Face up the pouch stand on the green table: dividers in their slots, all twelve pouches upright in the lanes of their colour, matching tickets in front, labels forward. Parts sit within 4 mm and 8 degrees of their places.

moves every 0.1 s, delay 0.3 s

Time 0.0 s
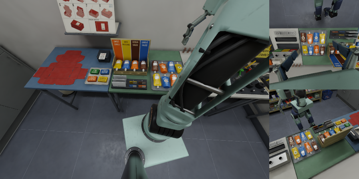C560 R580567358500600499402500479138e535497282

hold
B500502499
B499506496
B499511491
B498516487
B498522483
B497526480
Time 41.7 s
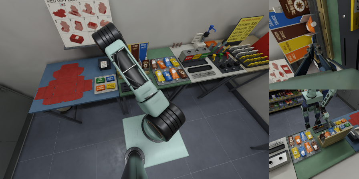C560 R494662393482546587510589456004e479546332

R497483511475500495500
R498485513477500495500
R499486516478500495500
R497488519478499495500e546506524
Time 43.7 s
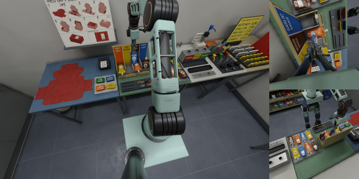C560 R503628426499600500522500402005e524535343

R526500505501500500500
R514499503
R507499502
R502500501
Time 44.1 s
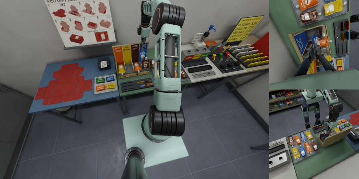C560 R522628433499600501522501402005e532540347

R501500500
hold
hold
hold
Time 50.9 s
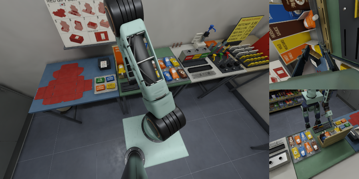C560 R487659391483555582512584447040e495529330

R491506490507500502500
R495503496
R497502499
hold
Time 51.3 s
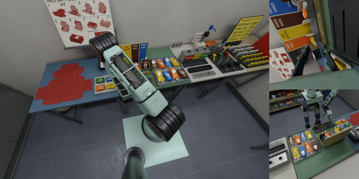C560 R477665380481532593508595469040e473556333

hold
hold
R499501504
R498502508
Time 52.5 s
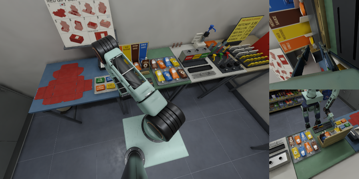C560 R474669390481531593508595470040e473561334

hold
hold
hold
hold
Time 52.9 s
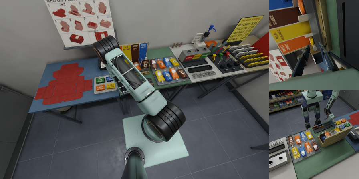C560 R473670393481531593508595470035e473561335

hold
hold
R501497496
R502493492498500500500
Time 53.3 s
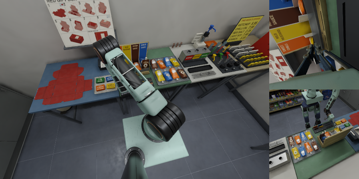C560 R473670393481531593508595470005e473561335

R502487489495500499500e508474496
R503482487490500498500
R502479490484500497500
R501477495479500496500
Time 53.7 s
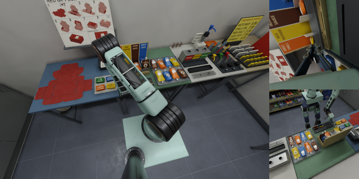C560 R474668391481533592508594468005e474559334

R501477501476500495500
R500477506475500495500
R498480509475500494500
R497483512475500494500
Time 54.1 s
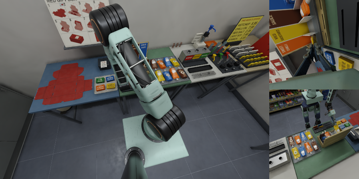C560 R474659388483557581512582445005e484535328

R495484515474500495500
R494485517475500496500
R493487519476499496500
R495490520477500495500
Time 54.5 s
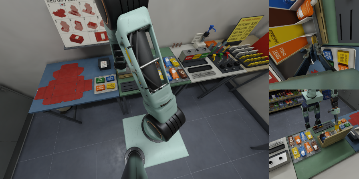C560 R474650393490583554518555419005e495516314

R496493520480500495500
R496494518483500496500
R497491515486500497500
R497486512488500498500
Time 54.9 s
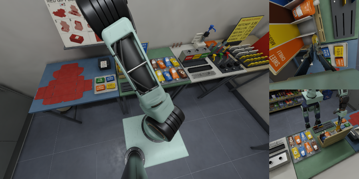C560 R471645402496598522521522405005e486522316

R498474507493500499500
R501465504
R509466509
R519476517
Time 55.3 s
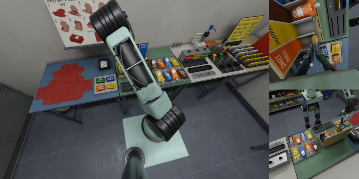C560 R470640408500600501521501402005e485534328

R528489526e513509516
R532498529501500501500e513514520
R527501525e513513518
R520501519
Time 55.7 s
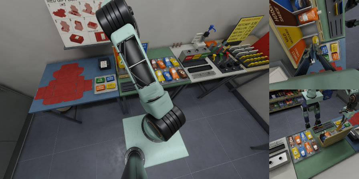C560 R475628414500600501521500402005e489533329

R512500511
R506501505
R502499502
hold
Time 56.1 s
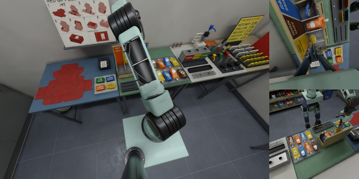C560 R486628424499600501521501402005e494539337

hold
hold
hold
hold
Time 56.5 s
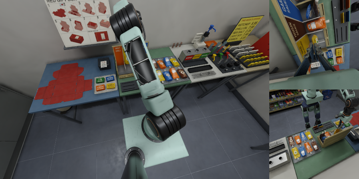C560 R487628425499600501521501402005e495539338

hold
hold
hold
hold
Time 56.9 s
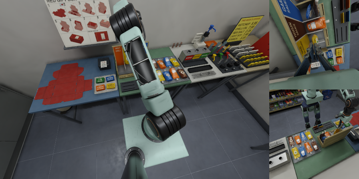C560 R487628425499600501521502402005e495539338

hold
hold
hold
hold
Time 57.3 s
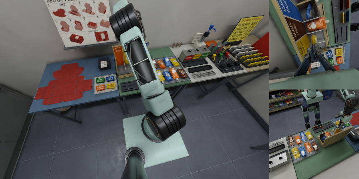C560 R487628425499600501521502402005e495539338

hold
hold
hold
hold
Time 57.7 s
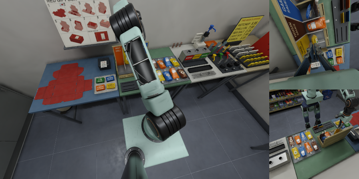C560 R487628425499600501521502402005e495539338

hold
hold
R500507501
R500516502
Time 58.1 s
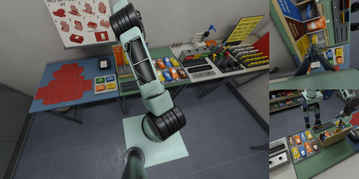C560 R487628425499600501521502402005e495539338

R500526502
R500532501
R500530500
R500523500
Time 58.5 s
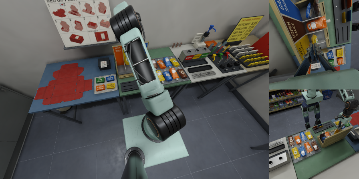C560 R487633426499600501521501402005e495541339

R500514500
R500508500500500500525
R500503500
hold
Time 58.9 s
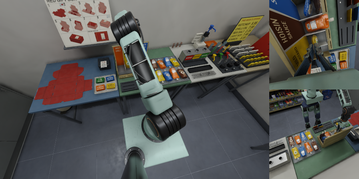C560 R487645426499600501521501402005e494546342

hold
hold
hold
hold
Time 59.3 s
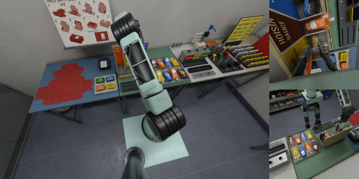C560 R487646426499600501521501402031e494547342

hold
R501495500
R501488500500500499508
R501479500
R500474500500500500514
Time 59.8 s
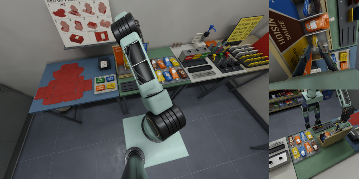C560 R487646426499600501521501402031e494547342

R500476500
R500483500
R499491500
R500496500
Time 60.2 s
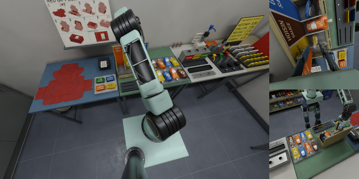C560 R487638426500600502521502402045e495543340

hold
hold
R500500500
hold
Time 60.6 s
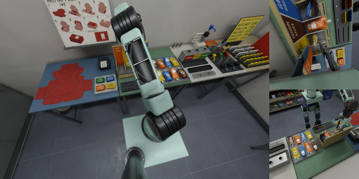C560 R487633426500600501521501402045e496541340

R500500499501500500500
R505502494506500502500e495480484
R510505487512500503500
R514507482517500504500
R516510479520500504500
R517512477521500504496
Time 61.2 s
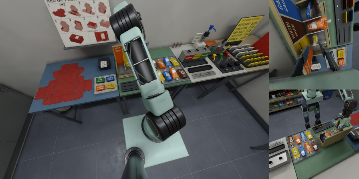C560 R488634424499600505521505402045e495538336

R514512480517500503500
R512511485512501502500
R510511490509501502500
R509512491508500502500
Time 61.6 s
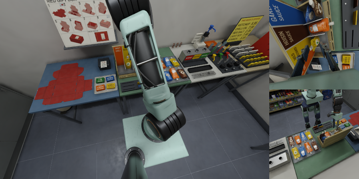C560 R494638416492594534520535408043e500519322

R510511491508500501500
R510510490508500501500
R508509490509500502500
R509510490510500502500
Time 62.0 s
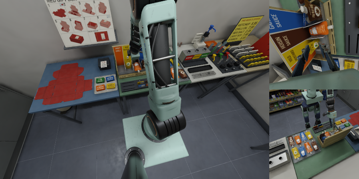C560 R499642410490587549518550415041e514514321

R513518485515500503500e550522521
R516526479521499505500e553540533
R517527476524499506500e550557541
R518528474524499506500e543575544
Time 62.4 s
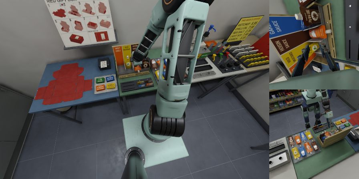C560 R503647405489579560517561423041e534516326

R518528474524500506497e523584544
R515524477520500505500e508576535
R510518483514499503500e505559521
R507511491508500501500e504535510
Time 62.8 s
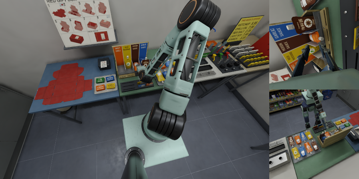C560 R510658395483553583512585448041e555539342

R504507495504500500500e501519505
R501503498e501508501
Re500502500
hold
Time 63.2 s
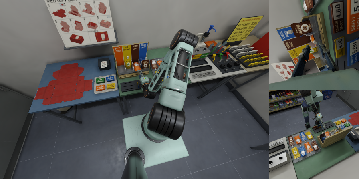C560 R515665388480532592506595468038e559565352

hold
R499501504
R498502508
R497503514
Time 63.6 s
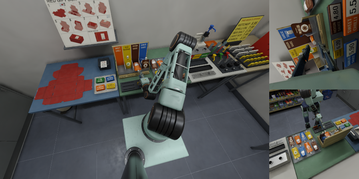C560 R515665387480531593507595470038e559566352

R496504518
R496506520
R496507521e498502501
R496506517
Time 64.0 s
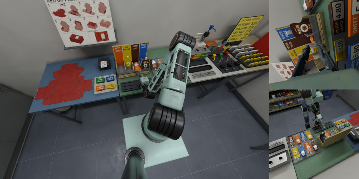C560 R515666391480531593507595470038e558566353

R498504513
R498503508
R499501504500500500469
hold
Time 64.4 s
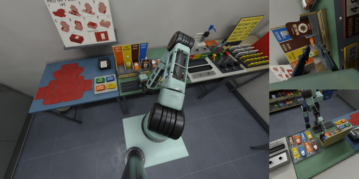C560 R513669399480531593507595470038e556567353

R500500500
hold
hold
hold
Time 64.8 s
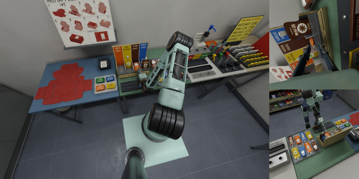C560 R512670402480531593507595470027e556567353

hold
R501497497
R502494493499500500500
R503488489495500499500
